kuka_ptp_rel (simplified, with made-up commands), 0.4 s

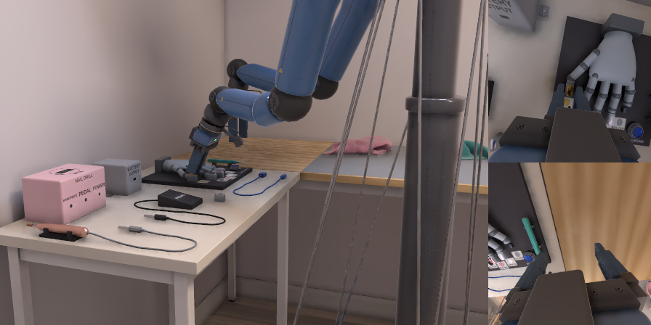R joints 12 19 83 0 -102 -20, 544 -314 101, 0 0 -100, 13 -99 0, 94. L joints -33 13 80 -16 -74 42, 539 -12 51, 42 4 -91, 12 -99 0, 22. Torso joints 758. Base. Camera -258 1288 387, 43 -88 -21, -90 -44 0

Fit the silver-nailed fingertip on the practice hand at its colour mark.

R: PTP_REL {A1 -10.89, A2 -6.85, A3 8.84, A4 -0.08, A5 -1.94, A6 -27.07}
R: GRIP(39.8)
L: PTP_REL {A1 9.00, A2 -4.75, A3 15.18, A4 6.99, A5 -14.52, A6 -11.86}
L: GRIP(60.0)
